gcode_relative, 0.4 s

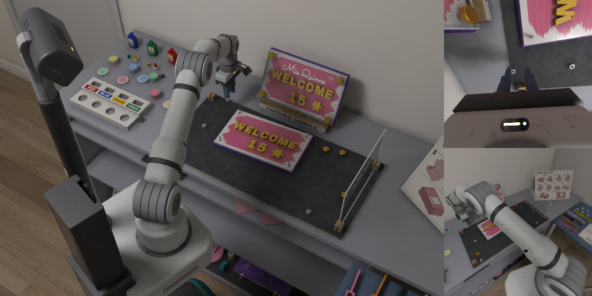R 638 396 76, 0 -1 -100, -95 -31 1, 28. Base. Camera -318 -828 1487, 40 54 -74, 77 -63 -5

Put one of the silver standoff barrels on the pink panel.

G91 G1 X6.5 Y21.6 Z-19.2 A0.2 B0.0 C-0.2 S27.7
